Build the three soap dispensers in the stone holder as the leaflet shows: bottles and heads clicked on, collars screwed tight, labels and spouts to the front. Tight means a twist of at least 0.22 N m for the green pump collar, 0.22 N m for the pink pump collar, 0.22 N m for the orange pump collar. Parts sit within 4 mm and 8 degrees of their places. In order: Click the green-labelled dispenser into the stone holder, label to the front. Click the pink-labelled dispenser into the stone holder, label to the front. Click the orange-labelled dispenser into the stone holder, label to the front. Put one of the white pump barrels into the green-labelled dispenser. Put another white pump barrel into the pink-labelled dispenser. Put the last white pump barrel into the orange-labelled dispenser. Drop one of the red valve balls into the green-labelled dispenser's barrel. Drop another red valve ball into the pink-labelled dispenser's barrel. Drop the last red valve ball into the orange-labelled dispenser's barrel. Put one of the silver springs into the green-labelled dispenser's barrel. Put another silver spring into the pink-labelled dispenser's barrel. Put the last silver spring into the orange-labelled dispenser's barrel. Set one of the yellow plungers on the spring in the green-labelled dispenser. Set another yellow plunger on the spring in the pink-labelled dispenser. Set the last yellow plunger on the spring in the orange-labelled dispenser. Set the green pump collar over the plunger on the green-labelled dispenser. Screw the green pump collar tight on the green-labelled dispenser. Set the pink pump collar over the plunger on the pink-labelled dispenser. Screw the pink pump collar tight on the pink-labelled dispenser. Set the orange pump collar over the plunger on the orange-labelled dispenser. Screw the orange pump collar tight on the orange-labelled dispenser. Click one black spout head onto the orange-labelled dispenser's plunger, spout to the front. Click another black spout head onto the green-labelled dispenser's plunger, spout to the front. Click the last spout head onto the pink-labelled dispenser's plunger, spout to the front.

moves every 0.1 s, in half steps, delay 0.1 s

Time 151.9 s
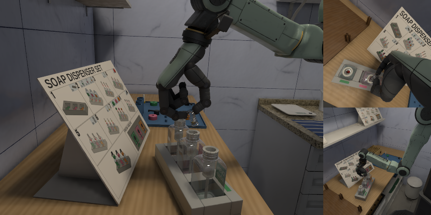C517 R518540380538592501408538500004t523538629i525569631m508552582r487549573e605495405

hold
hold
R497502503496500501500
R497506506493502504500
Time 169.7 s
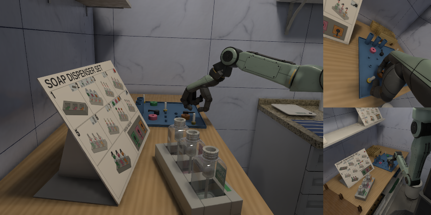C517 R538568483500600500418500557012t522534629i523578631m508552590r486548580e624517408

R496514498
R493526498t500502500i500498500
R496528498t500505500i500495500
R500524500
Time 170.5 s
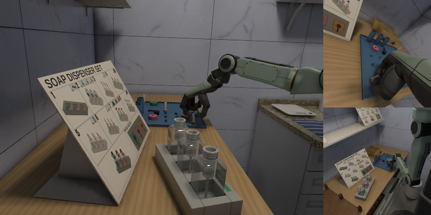C517 R537574483500600500418500557003t522539629i524572631m508552590r486548580e624517408

Rt500503500i500495500
Rt500504500i501495500
Rt500500499i500499499
Rt500502498i500498498m500500498r500500498
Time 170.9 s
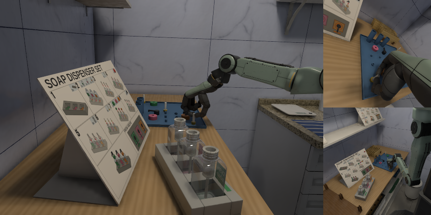C517 R537574483500600500418500557000t522541629i525567631m508552590r486548580e624517408

R500496500i500498498m500499496r500500496
R500474497t501504499i501497499
R499450487500498497500m500500496r500500496
R494444456500492494500m500500496r500500497
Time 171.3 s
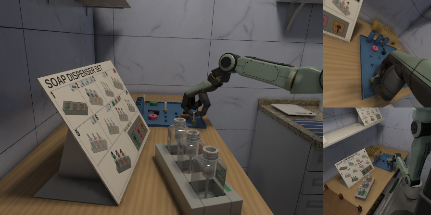C517 R537571483500600500418500557000t522541628i525567630m508552586r486548577e625517408

R489452425499486493500t500502499m500500496r500500497
R487462405500484492500m500500497r500501497
R487470396500484492500
R487474394497484491500m500501498r500501499
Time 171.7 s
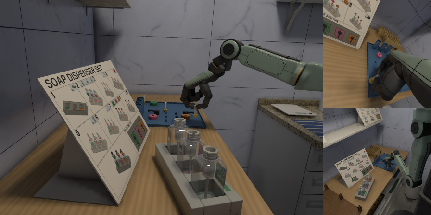C517 R535561469505600501413504550000t522542628i525567631m508552582r486549573e628517406

R487474394496484490500
R486474395496484490500
R486474395497484491500
R486474395496484493500
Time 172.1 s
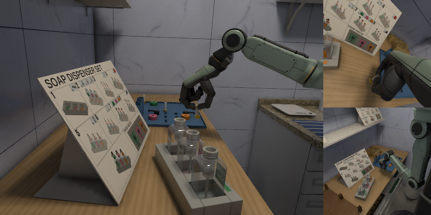C517 R533555446511599501409510539000t522541628i525566631m508553580r486550572e632517406

R486474395495484491500
R486474395496484490500
R486474395496484490500
R485474393493484490500
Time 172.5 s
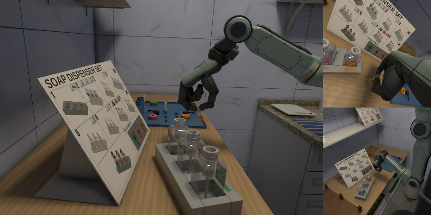C517 R530549423517598502405516528000t522541628i525566631m508553580r486550572e630517409

R485474393493484490500
R486474395495484491500
R486474395495486491500
R486474395493486490500
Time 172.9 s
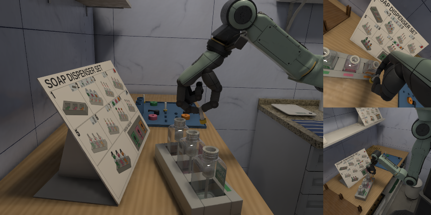C517 R527543400523597502404523517000t522541628i525566631m508553580r486550572e620517409

R485474393493484490500
R485472393495484491500
R486474395495486491500
R487482399493486490500
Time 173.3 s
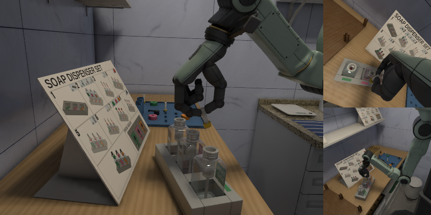C517 R525537377530596502405529505000t522541628i525566631m508553580r486550572e607516404

R487496411493486490500
R490518443
R496534479
R502526496497498500500
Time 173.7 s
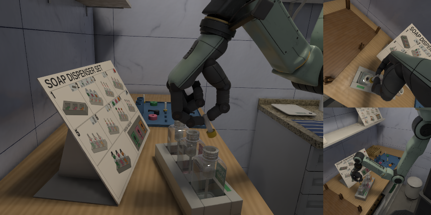C517 R522536359535594503406535496000t522541628i525566631m508553580r486550572e598513397

hold
R499500501t501503499
hold
hold
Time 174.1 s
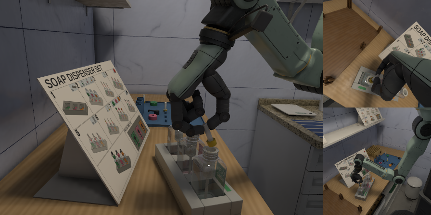C517 R523540359535594502407535495000t522541628i525566631m508553580r486550572e599513398

hold
R503502500500500503500
R503506500
R503508500500500503500
